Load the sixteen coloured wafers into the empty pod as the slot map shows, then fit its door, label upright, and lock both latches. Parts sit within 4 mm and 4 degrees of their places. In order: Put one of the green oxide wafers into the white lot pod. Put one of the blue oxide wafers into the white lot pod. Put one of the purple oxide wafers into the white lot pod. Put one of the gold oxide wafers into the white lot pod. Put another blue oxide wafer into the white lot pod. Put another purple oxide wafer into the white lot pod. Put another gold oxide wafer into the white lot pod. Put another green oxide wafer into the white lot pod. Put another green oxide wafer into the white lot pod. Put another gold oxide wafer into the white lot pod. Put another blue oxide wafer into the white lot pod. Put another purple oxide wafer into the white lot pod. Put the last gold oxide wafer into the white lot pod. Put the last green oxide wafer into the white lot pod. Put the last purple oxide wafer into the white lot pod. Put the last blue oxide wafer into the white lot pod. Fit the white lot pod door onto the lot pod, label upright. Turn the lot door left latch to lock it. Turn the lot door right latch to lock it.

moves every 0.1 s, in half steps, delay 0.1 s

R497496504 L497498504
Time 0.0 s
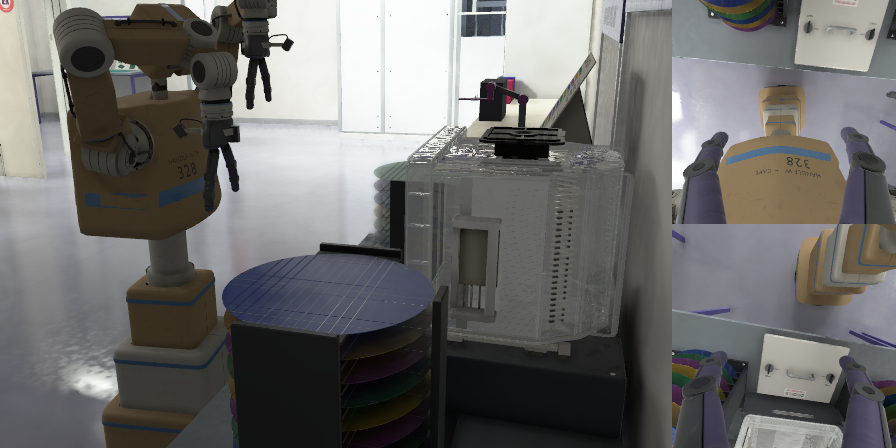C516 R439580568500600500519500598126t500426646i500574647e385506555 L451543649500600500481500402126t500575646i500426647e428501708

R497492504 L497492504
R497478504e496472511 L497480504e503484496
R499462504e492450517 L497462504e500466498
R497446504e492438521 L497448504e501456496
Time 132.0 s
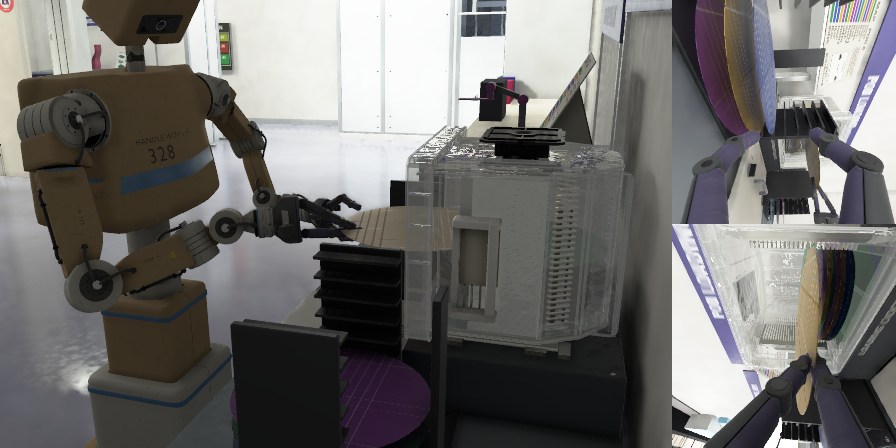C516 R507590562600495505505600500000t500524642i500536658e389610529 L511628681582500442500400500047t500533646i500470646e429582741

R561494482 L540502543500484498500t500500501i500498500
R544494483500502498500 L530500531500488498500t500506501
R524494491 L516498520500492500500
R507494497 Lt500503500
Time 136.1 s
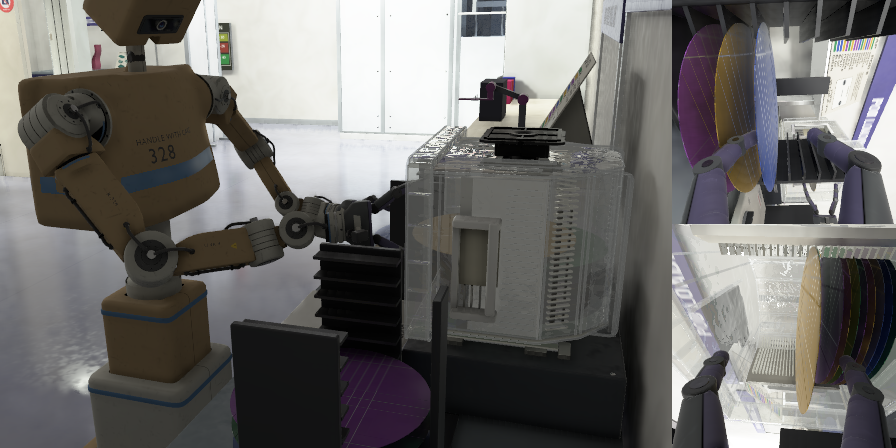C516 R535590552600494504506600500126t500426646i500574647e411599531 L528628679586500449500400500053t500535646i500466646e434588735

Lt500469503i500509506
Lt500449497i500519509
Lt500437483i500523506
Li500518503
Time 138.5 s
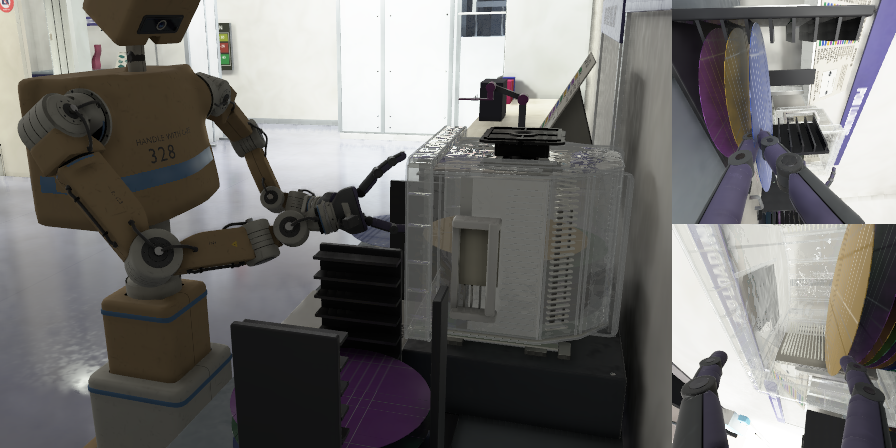C516 R534580562596474507526596502126t500426646i500574647e414598534 L508624691577496437497400503000t500477643i500465658e428579744

R531496486 L422496549498536498500t500465463
R516496491 L424496540498540498500t500464462
R501500496t500505500i500494500 L428496524498540498500
R482504498499500504500t500512500i500488500 L430498504498540498500t500464461
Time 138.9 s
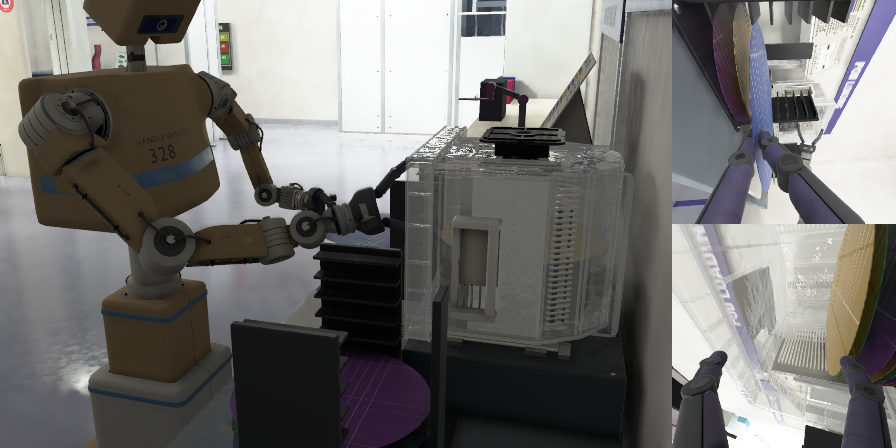C516 R538580561596474507526597502126t500427646i500573647e417596535 L495624698560495420497400504000t500476643i500465658e425577745

R464508499498498508500t500512500i500488500 L430498483498540498500
R442516496498496512500t500510500i500489500 L434490456498540498500
R421524498499494516500t500507500i500489500 L436484432498540498500
R407530497498492520500t500505500i500489500 L449474412498536498500
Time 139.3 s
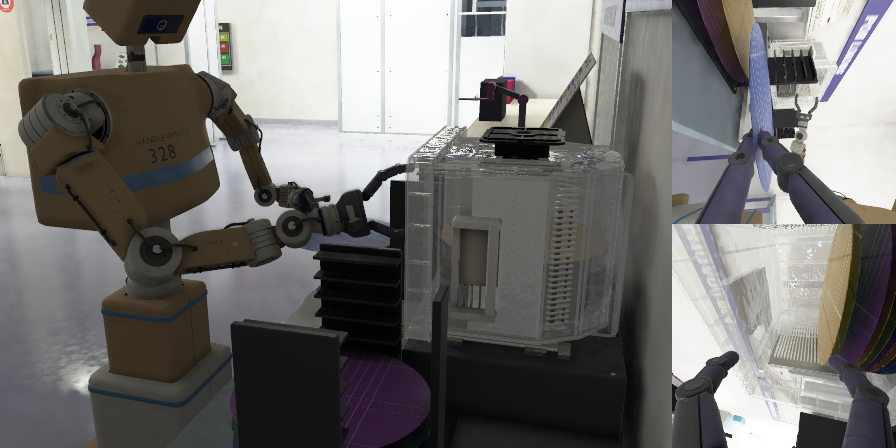C516 R525585561598484510516599502096t500442646i500555647e409600528 L480623688533495406498400505000t500476643i500465658e427576746

R399532495498492522500t500505500i500489500 L459464400500530500500
R398536487498492518500t500506500i500489500 L473456394500522500500
R396540481499492516500t500507500i500489500 L482450390500518500500
R400540471498492512500t500508500i500488500 L494450389500514498500
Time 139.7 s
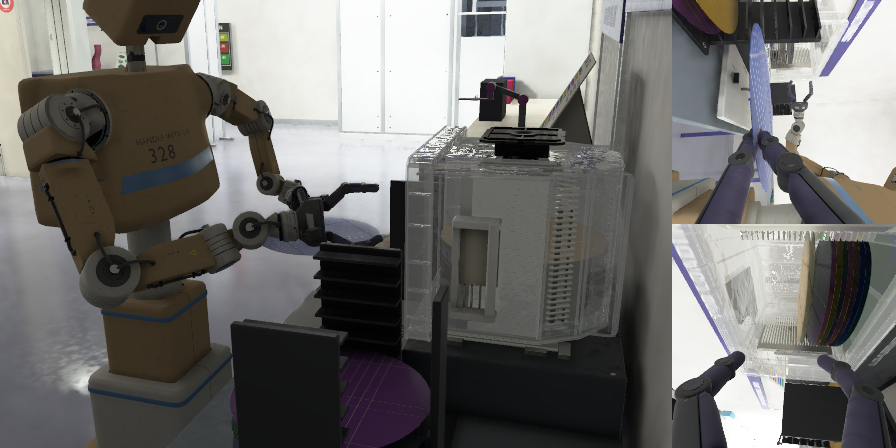C516 R507592558599496515504600501078t500449646i500544647e392603515 L475616669521494402499400506000t500476643i500465658e436565748

R406540462499492506500t500508500i500495500 L502450390502510498500
R410544453500492502500t500508500i500495500 L510450390
R411544447500492500500t500508500 L517452389500504500500
R414542443500492500500t500508500 L524454393500500500500
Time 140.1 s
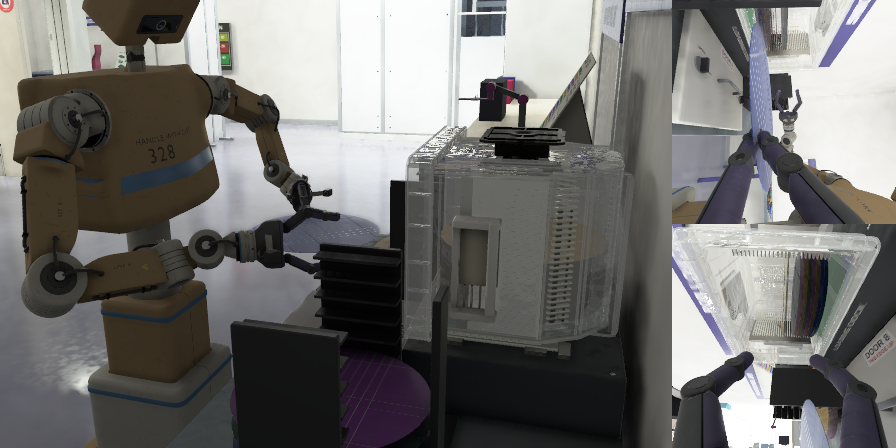C516 R488601550598500520500600500061t500459646i500537647e373599503 L477607647517494402499400506000t500476643i500465658e441565746

R416542442500494500500t500505499i500489498 L530456392500496500500
R417542436t500503500i500499500 L535458391500490498500
R422542433t500501500 L537464391500484498500
R425540427500502498500 L541472390500476500500
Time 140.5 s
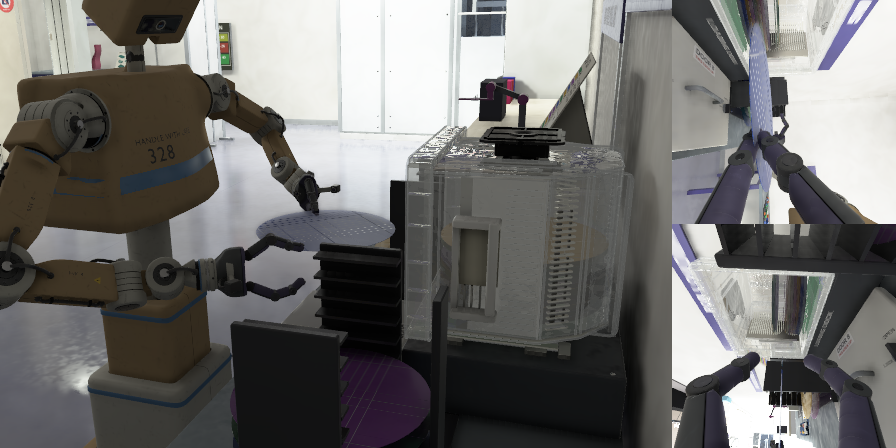C516 R470611536597500523500600500053t500464646i500534647e358590495 L485599622524494403498400506000t500476643i500465658e445576739

R430536424500506498500 L544478395500470500500
R433536417500510498500 L545486401500464500500
R438534414500514498500 L541492410500460500500
R442532413500516500500 L537494422500458500500e495582395
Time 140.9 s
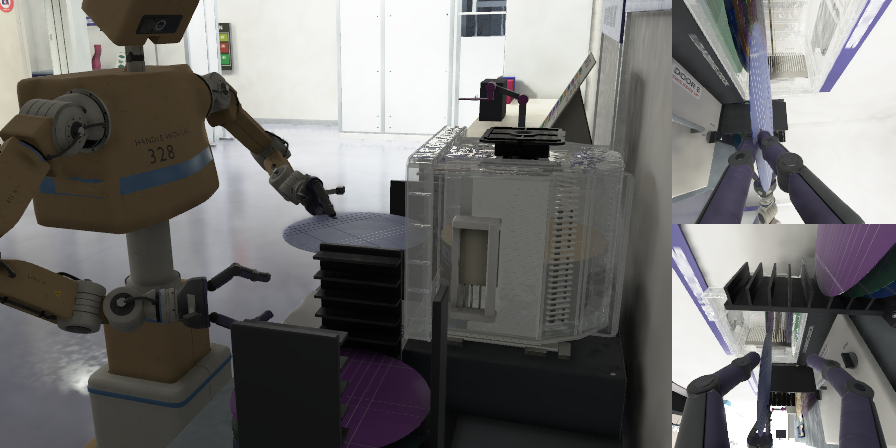C516 R457619518599500516500600500054t500464646i500535647e349583492 L495597603547494412497400505000t500476643i500465658e448594722

R444530413500516500500 L535494430500460500500
R447530411500516498500 L538492434500460500500
R451528412500518498500 L541490439500462500500
R461524412500520500500 L551490441500466500500
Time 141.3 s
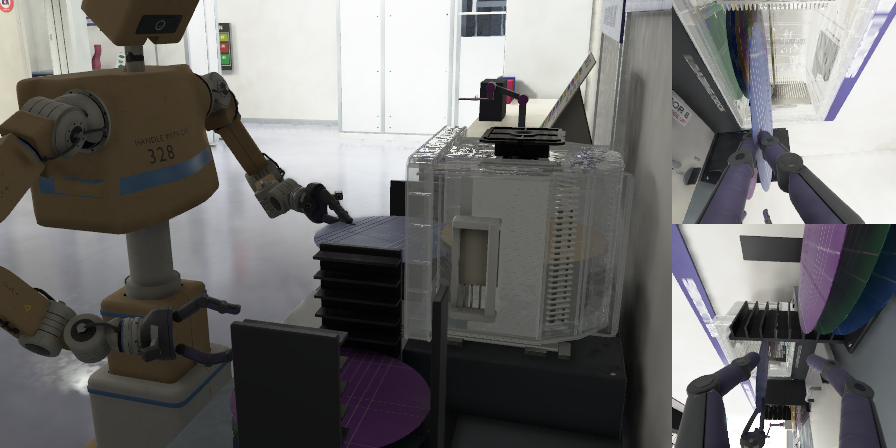C516 R448624502600500507500600500054t500464646i500535647e344580492 L503596592566494425496400504000t500476643i500465658e445607699

R475518415500520500500 L560490445500472500500
R492512421498520500500 L567492455500480500500
R501508427498520500500 L568492467
R504502440500516500500 L560494478
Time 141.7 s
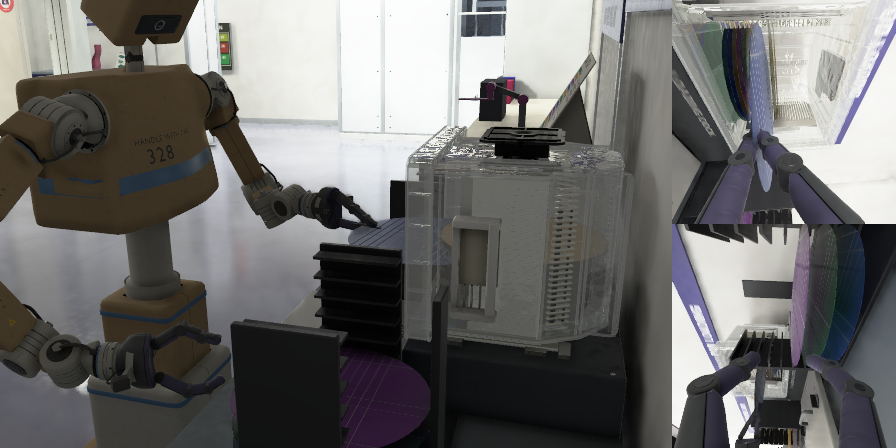C516 R445628483600500493500600500054t500464646i500535647e343582493 L518596582576495436496400503000t500476643i500465658e447608681

R503500456500512500500 L548494485
R503498476500508500500 L524494491
hold
hold
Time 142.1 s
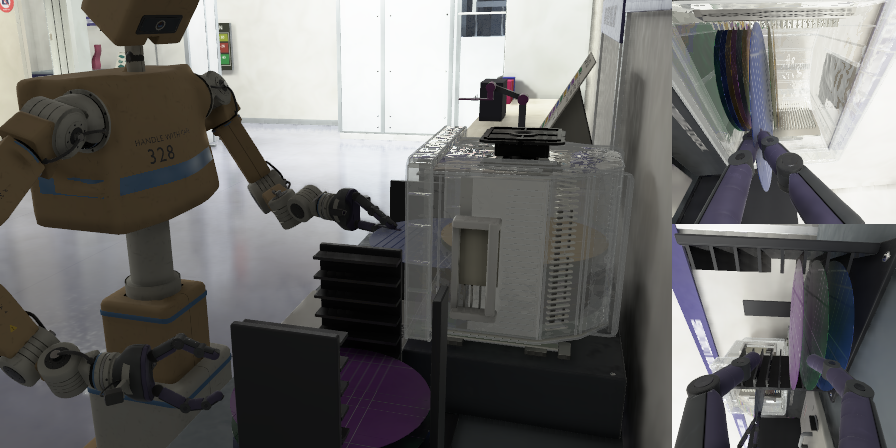C516 R446628478599500488500600500054t500464646i500535647e344583493 L522596580576495435496400503000t500476643i500465658e451606678

R497496504
hold
L500496502
R499496504 L501496504
R501496506 L501496506498498498500
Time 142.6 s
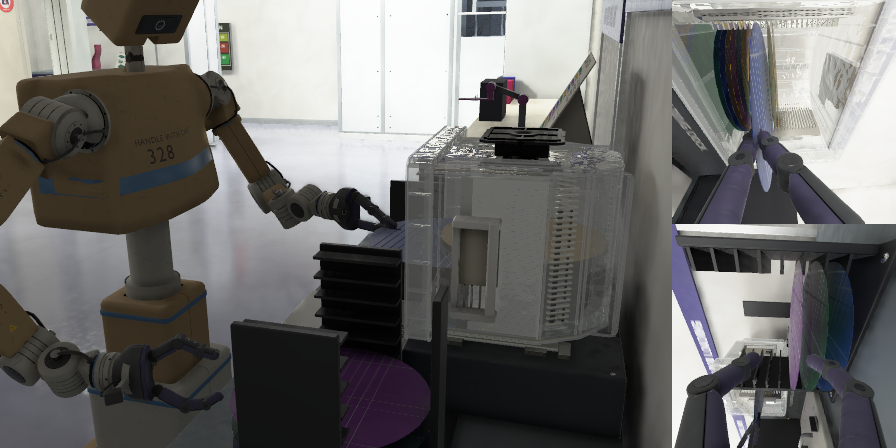C516 R446628479599500488500600500054t500464646i500535647e344583493 L523596580576495435496400503000t500476643i500465658e451606678

hold
R499496504
hold
hold
R512496502 L502494500
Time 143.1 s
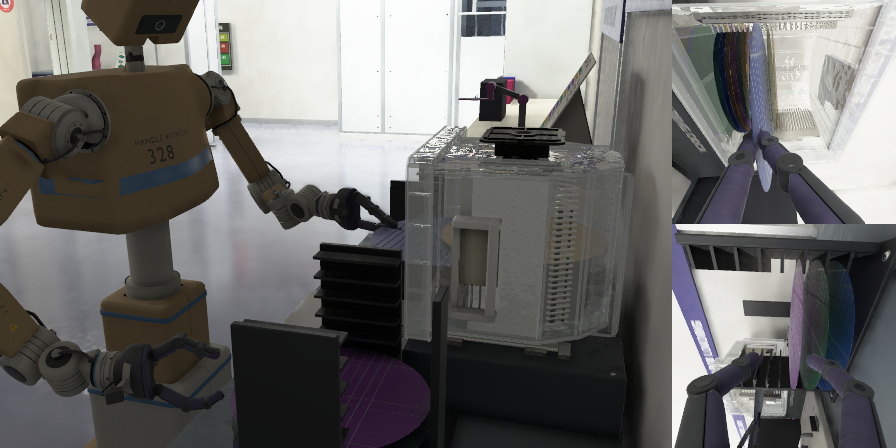C516 R446628479599500488500600500054t500464646i500535647e344583493 L523595581577495436496400503000t500476643i500465658e451606678

R529496500 L506492499
R543496499 L513492499
R546496497 L517496497
R544496497 L521496496
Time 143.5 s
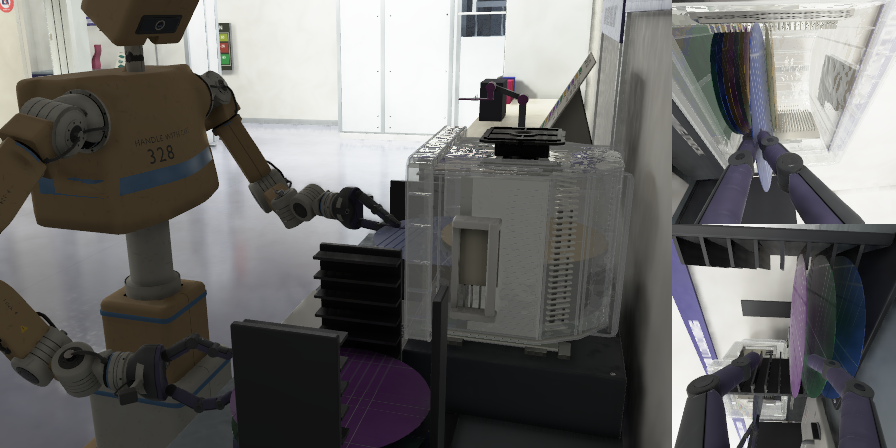C516 R454628478599500488500600500054t500464646i500535647e348586494 L525595580577495436495400503000t500476643i500465658e452605677

R537496497 L524496493
R522494501 L533496490
L541498488
L548498485
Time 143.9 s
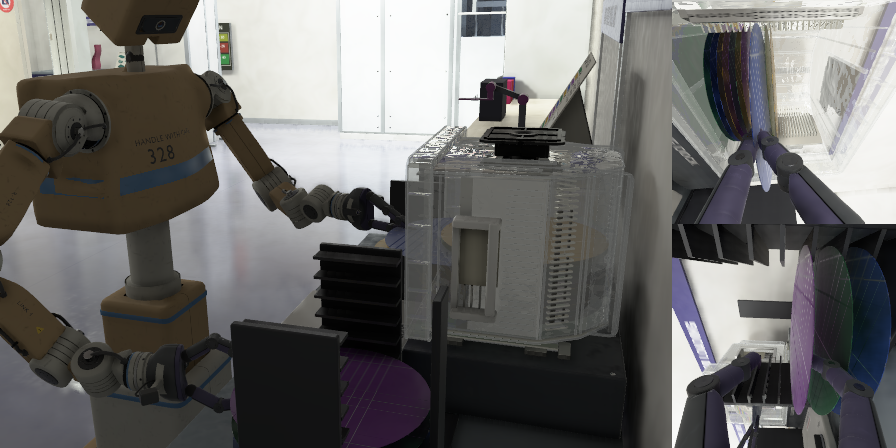C516 R459628478599500488500600500054t500464646i500534647e351587494 L534595577577494436495400503000t500476643i500465658e455602673

L550498486
L543498488
L532496492
Ri500501500 L519496498
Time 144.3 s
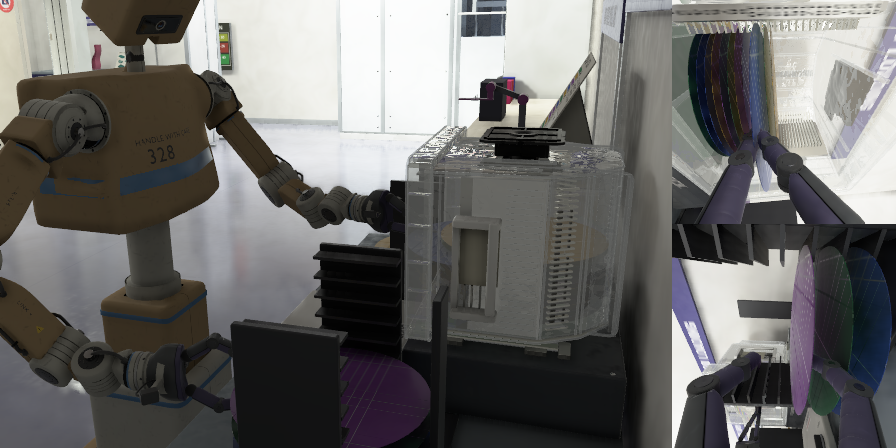C516 R459628478599500488500600500054t500464646i500534647e351587494 L542595574577494436495400503000t500476643i500465658e460598668

hold
Ri500502499
hold
hold
hold
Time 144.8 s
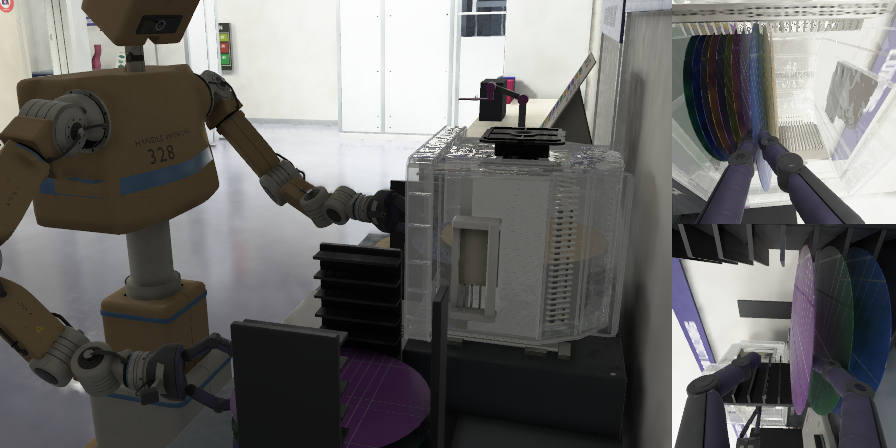C516 R459628478599500488500600500054t500464646i500535646e351587494 L543595574577495436496400503000t500476643i500465658e460598668

hold
L497496504
Ri500502501
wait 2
Lt500493496i500518499
Lt500518508i500502499
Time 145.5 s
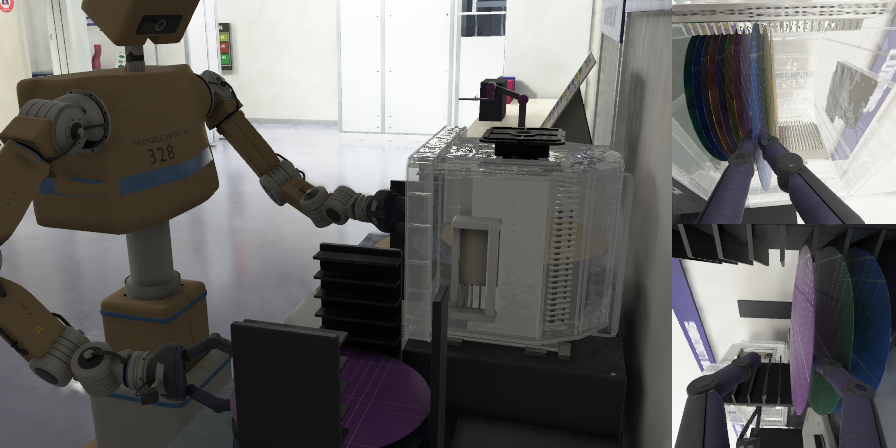C516 R459628478599500488500600500055t500464646i500536647e351587494 L542595574577495436496400503000t500477643i500465658e460598668

Lt500551514i500483497
Ri500501500 Lt500581506i500469493
Lt500575495i500465491
Lt500546490
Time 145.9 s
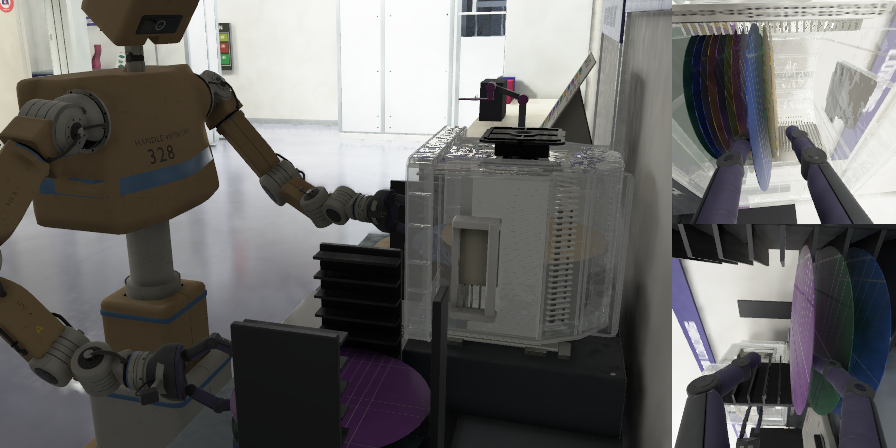C516 R459628478599500488500600500055t500464646i500536647e351587494 L542595574577494436495400503078t500541656i500447654e460598668

Li500485494
Ri500501500 Lt500508497
Ri500500499 Li500495498
Rt500504501i500498501 Lt500503499
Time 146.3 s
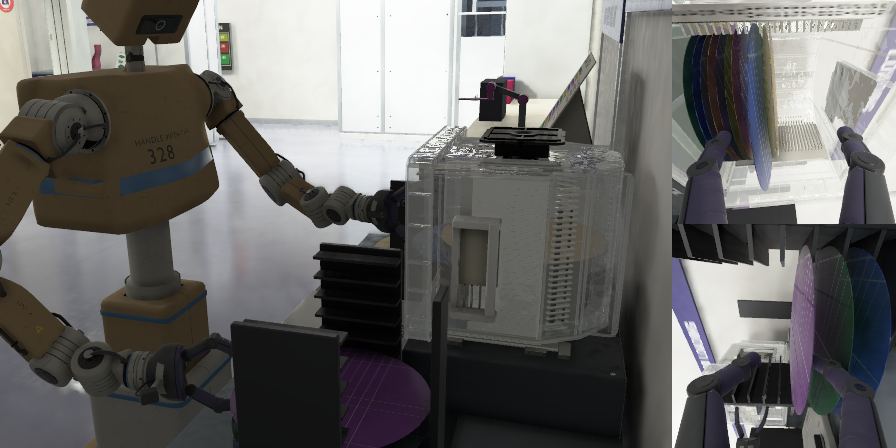C516 R459628478599500488500600500054t500464646i500535647e351587494 L542595574577494436495400503126t500573647i500427647e460598668

Rt500520503i500493505
Rt500542501i500488508
Rt500558491i500480507
Rt500556481i500481504
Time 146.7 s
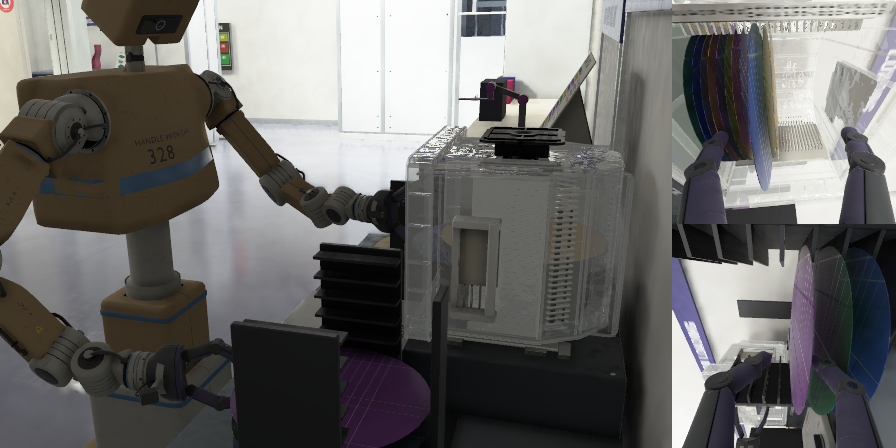C516 R459628478599500488500600500019t500494650i500529653e351587494 L542595574577494436495400503126t500575646i500426647e460598668

Ri500486501
Rt500526482i500484499
Rt500520486i500479499
Rt500521485i500476498
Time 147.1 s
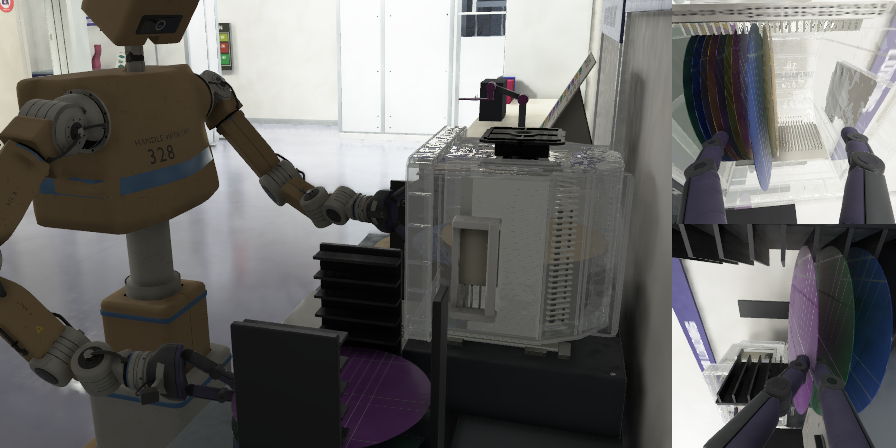C516 R459628478599500488500600500000t500523643i500535658e351587494 L542595574577494436495400503126t500575646i500426647e460598668

Rt500522483i500472497 L488496500
Rt500524481i500470497 L469492494500502500500
Rt500526479i500467496 L448490485
Rt500528476i500464495 L433484480500502500500
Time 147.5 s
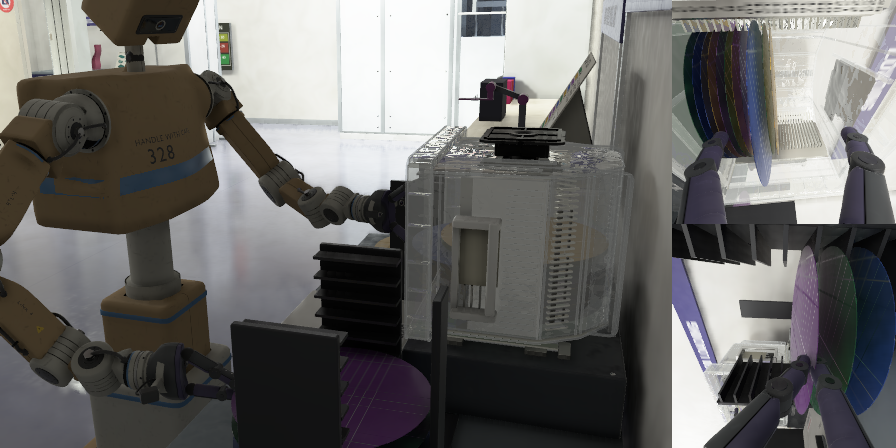C516 R459627478599499488501600500000t500523643i500535658e351587494 L537594572576494436495400503126t500575646i500426647e458599668

Rt500529474i500461494 L435484480
Rt500531472i500458493 L450480486498502500500
R493498505500500500500t500532470i500455492 L467474491
R485488505499500496500t500534467i500453491 L484462497500502500500
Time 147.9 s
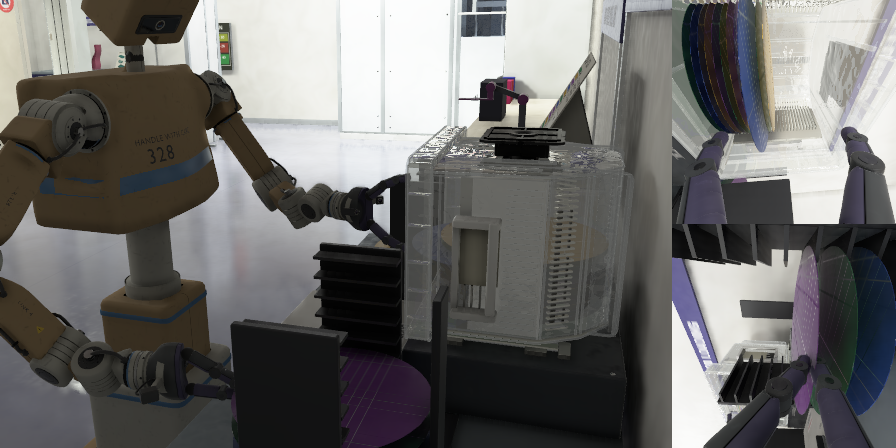C516 R459627478599499488501600500000t500524643i500535658e351587494 L527592569575494435496400504126t500575646i500426647e455602667

R472482508499498494500t500534466i500449489 L498460500500504500500
R461480510499496496500t500535465i500447488 L508464502
R451484510498494498500t500535464i500444487 L521478498
R441488510498490498500t500535463i500443486 L537486491
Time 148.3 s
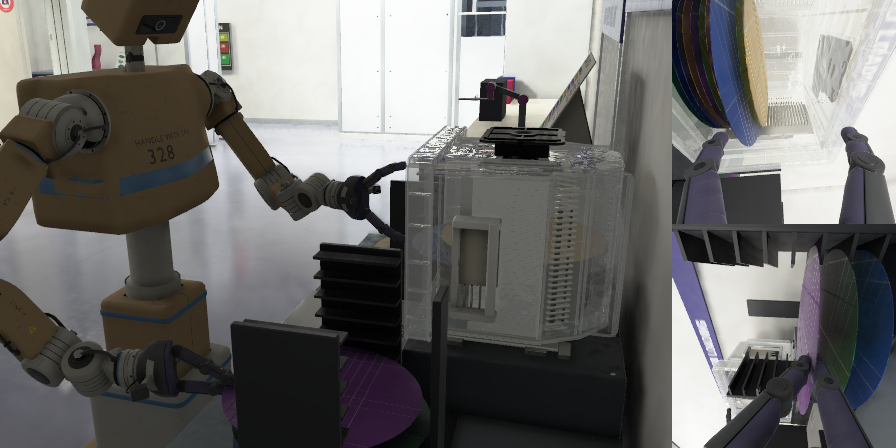C516 R453625479599495490505600500000t500525642i500537658e347584493 L527585568574495433496400503126t500575646i500426647e458600667

R429492510500486498500i500442486 L550494484
R419496508500480498500t500535462i500441485 L559498483
R409496506500474498500i500440484 L552498484
R407496507499466496500t500535461 L539498490
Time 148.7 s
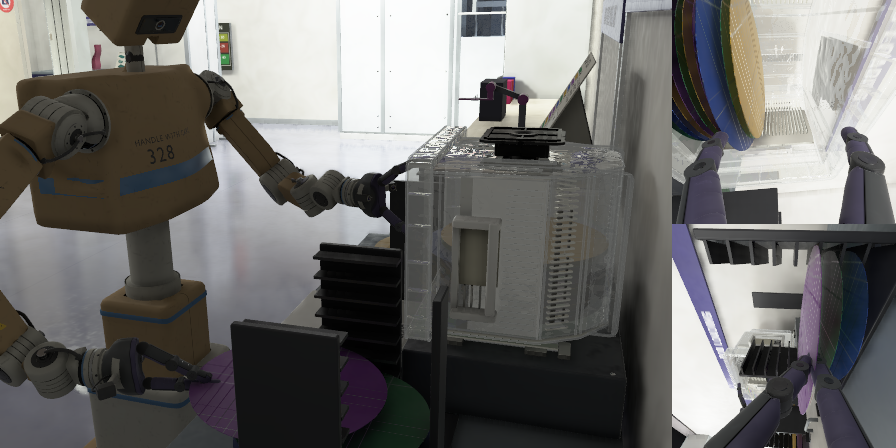C516 R438624480600496501504600500000t500525642i500537658e340578492 L538585564574494433496400504126t500575646i500426647e462594662

R412496512499462496500t500536460i500439483 L521496496
R422496521498460498500i500438482 L508496502
R436496534500460498500t500536459 L494500509t500488500i500512500
R449496549500458498500i500437482 L480504518502502502500
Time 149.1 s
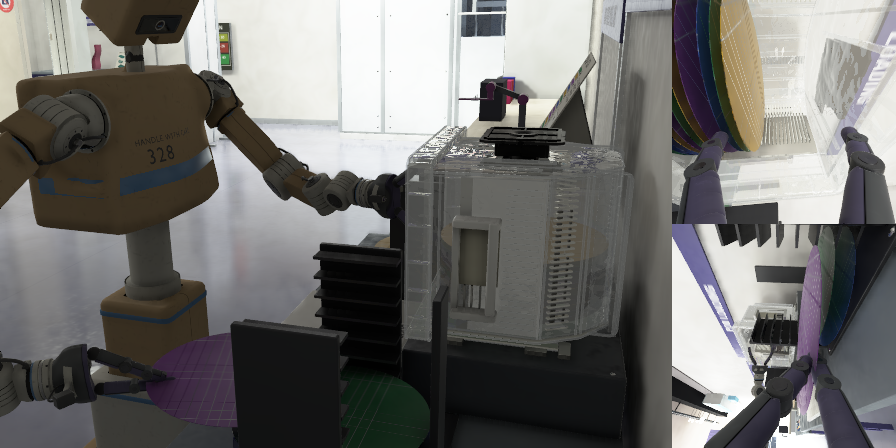C516 R421624483596495527504600501000t500526642i500537658e338579494 L542584563574494433496400504126t500574646i500426647e463592660

R467494569500458498500 L461512533502504502500t500489499i500511499e484530538
R486488587500460498500 L443518548502506502500t500493499i500510499
R506478601501462496500 L429524559502506502500t500494500i500511500
R525468605501468496500 L421528565502508502500t500494500i500512500
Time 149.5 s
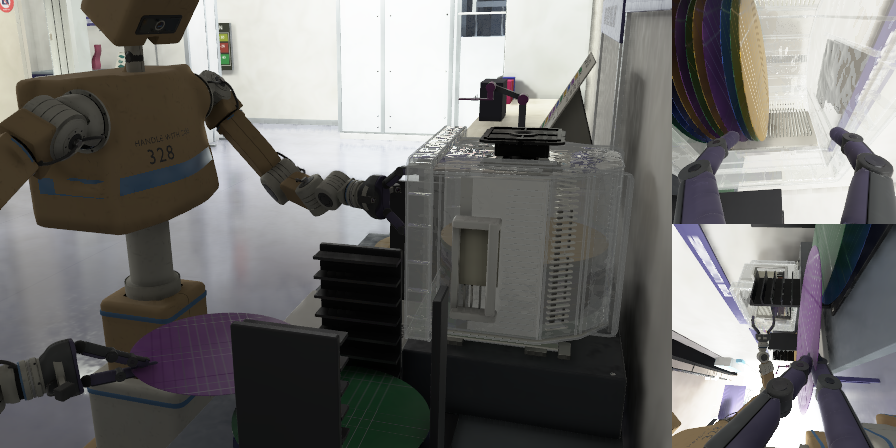C516 R415623498585495552504600503000t500526642i500537658e339576491 L533588570572497431498400502100t500559646i500443646e459600672

R541460607498474498500 L418532573502508502500t500494500i500512500
R551456600498482500500 L422534580502508500500t500493500i500512500
R561454592500486500500 L430536584502508500500t500492500i500512500
R570452588500490500500 L438538591500508500500t500492500i500505500
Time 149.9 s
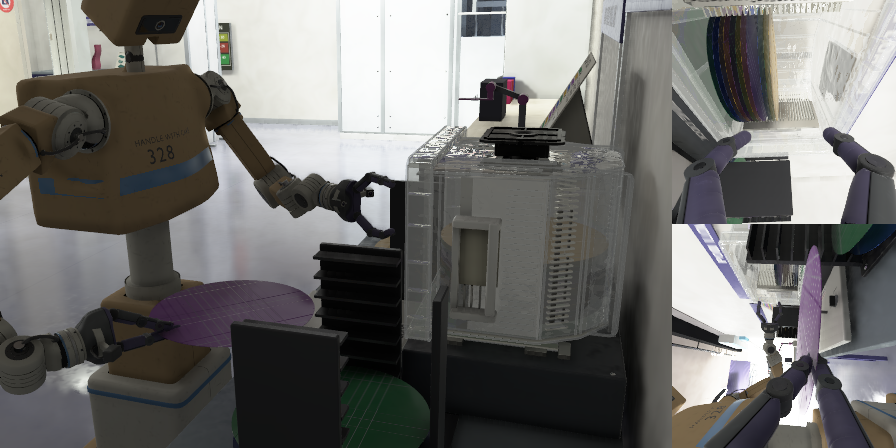C516 R425615521576494565504600504000t500526642i500537658e346565483 L516596586568500427500400500074t500550646i500459647e451605691

R576450585498492500500 L448538595500508500500t500492500i500505500
R580452580 L455540599500508500500t500492500i500504500
R585454573 L463540601500508500500t500492500
R590456568500504500500 L466542603498508500500t500498500i500505500
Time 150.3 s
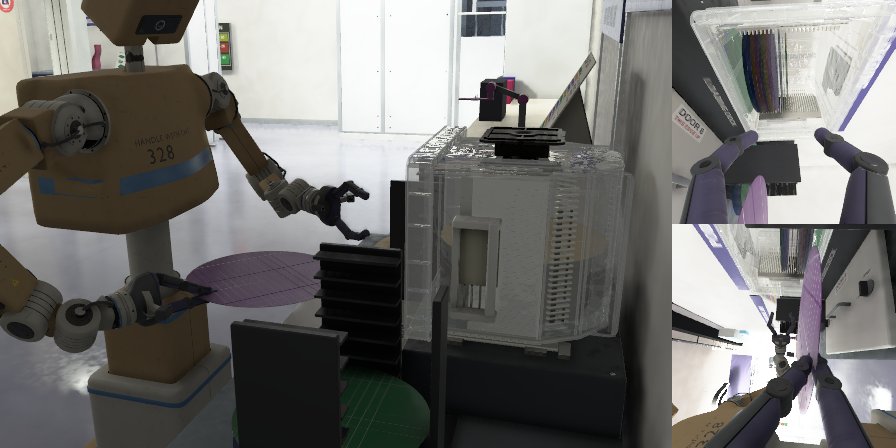C516 R439607535573494568504600504000t500526642i500537658e351565482 L507603603565501424500400499061t500541646i500463647e444602713

R595456566500508500500 L470542604t500490499i500517497
R599460565498514500500 L474544607t500497500i500504500
R598468561498520500500 L480544606i500496500
R591478552500526500500 L488544606498496500500i500491501
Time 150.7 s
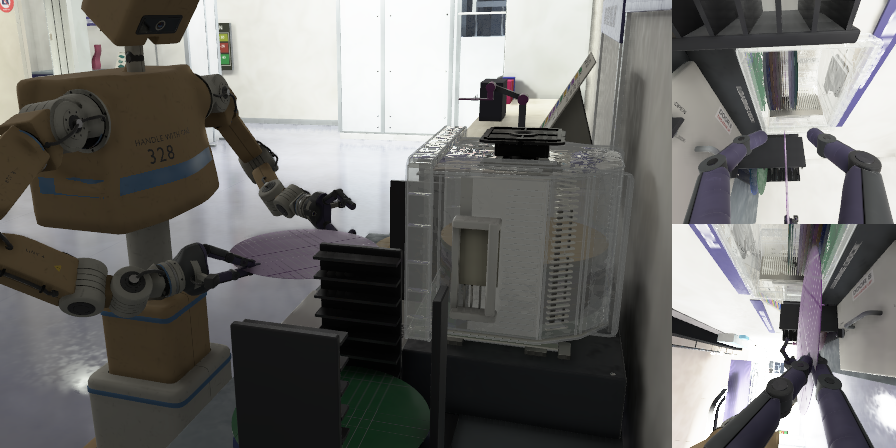C516 R459600548578494563505600504000t500526642i500537658e359577485 L502612624563500422500400500045t500534646i500473646e437593730

R575486542500526500500 L497544605498492500500
R555490532500522500500 L503544605500488498500
R535494519500514500500 L505544603500486498500
L507544604500484500500
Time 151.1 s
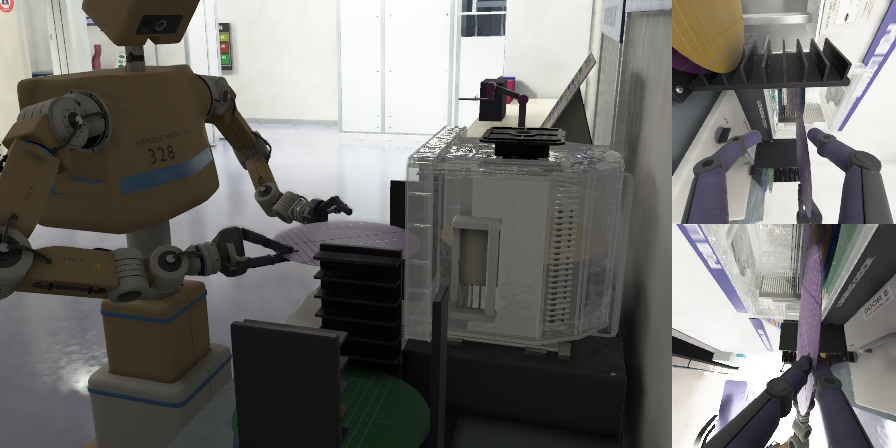C516 R473598555587494549505600503000t500526642i500537658e366588491 L502622648568500426500400500053t500535646i500465646e431587737

L510546602500482500500
L512544600500482498500
L519540596498482498500
L528534592500482500500
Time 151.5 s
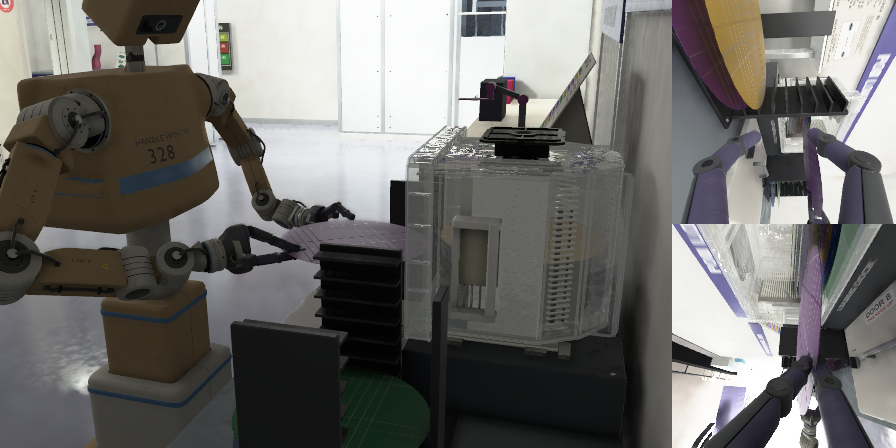C516 R474598556587495549505600503000t500526642i500537658e367588492 L504631666575500433500400500053t500535646i500465646e426587738

L537526577500480500500
L547518569500478500500
L546512552500482500500
L539506541500484500500
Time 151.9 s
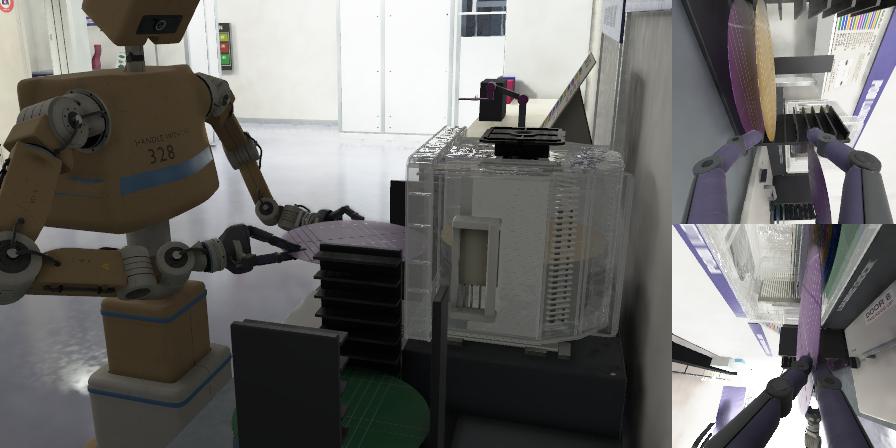C516 R474598556587495549505600503000t500526642i500537658e367588492 L512636682582500443500400500053t500535646i500465646e426590736

L525502528
L510500512500494500500
hold
hold
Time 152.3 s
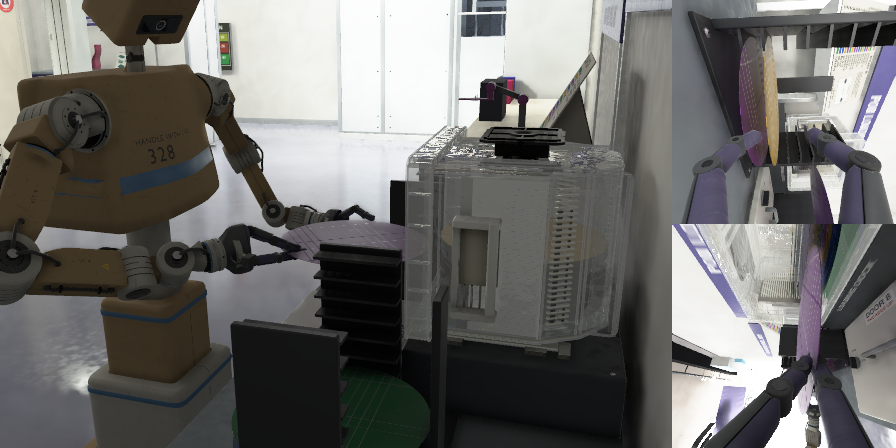C516 R474598556587495549505600503000t500526642i500537658e367588492 L517637687586500448500400500053t500535646i500465646e426592735

hold
hold
hold
R498498498 L497496495
hold
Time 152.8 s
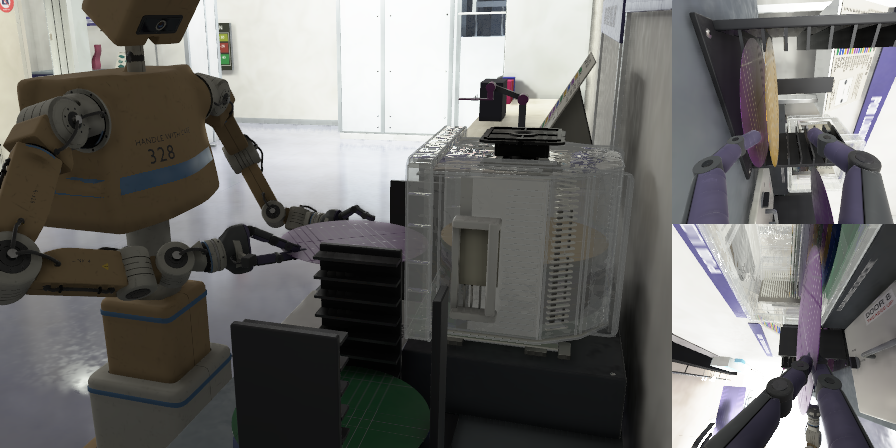C516 R474598555587495549505600503000t500526642i500537658e367588492 L517637686586500449500400500053t500535646i500465646e426592735

hold
hold
R504496503501504496500
R511494506501508496500
R518494510501512496500
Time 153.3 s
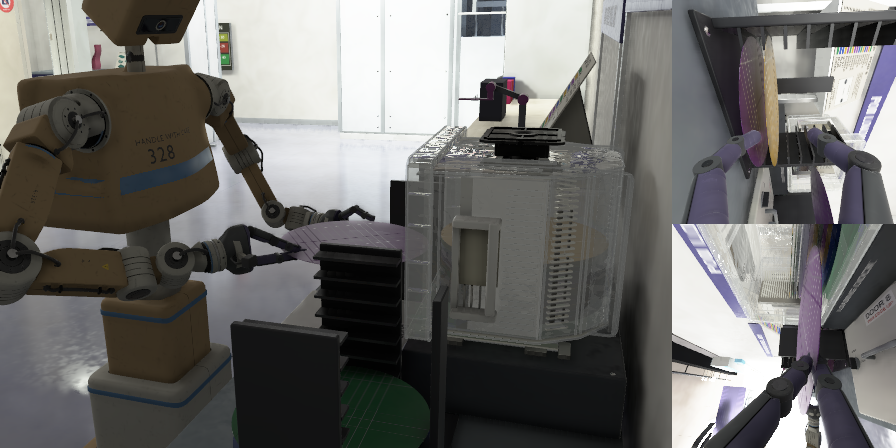C516 R475598556588494547506600503000t500526642i500537658e368590493 L517637686586500449500400500053t500535646i500465646e426592735

R525494515501516496500
R535496517500522498500
R543496521500526498500
R549496522500528498500
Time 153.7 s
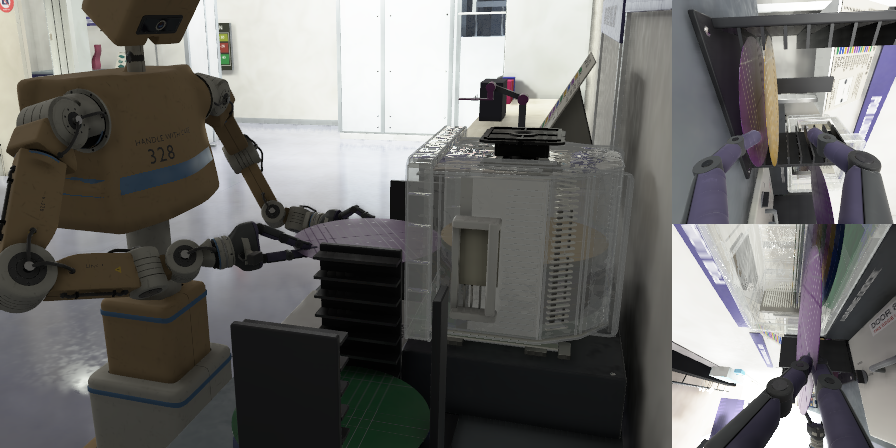C516 R482597558593493536507600502000t500526642i500537658e372598502 L517637686586500449500400500053t500535646i500465646e426592735

R551496521502530500500
R556496518502530500500
R560494514500530500500
R566492505500526498500
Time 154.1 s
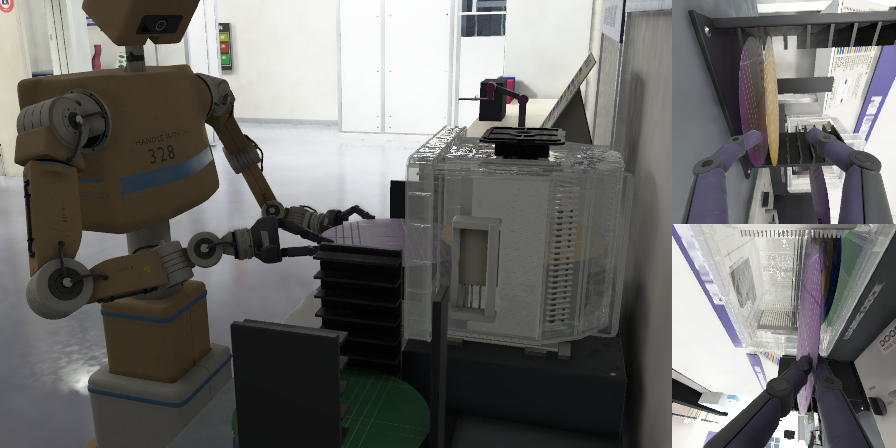C516 R495597562599493514507600501000t500526642i500537658e382608518 L517637686586500449500400500053t500535646i500465646e426592735

R568492498500522498500
R568494487500514500500
R561496482500506500500
R552496478
